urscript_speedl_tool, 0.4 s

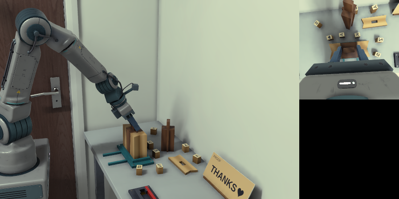R -56 562 1299, 47 86 19, 39 -1 -92, 48. Camera 703, 0 33 95, 100 -1 0

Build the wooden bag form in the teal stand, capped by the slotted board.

speedl(in_tool([0.039, 0.007, -0.091, -0.06, 0.02, 0.11]), a=5)
rq_move(145)
